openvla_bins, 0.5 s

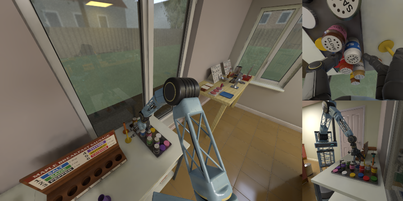R -86 301 1026, -13 68 72, -89 23 -38, 60, tips 0 -43 176, 30 123 159, 0 40 178, -30 125 157. Base. Camera 929, 0 -82 -57

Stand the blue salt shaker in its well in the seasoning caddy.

128 129 128 128 128 128 83 128 133 128 128 128 128 128 124 128 128 128 128 128 128 128
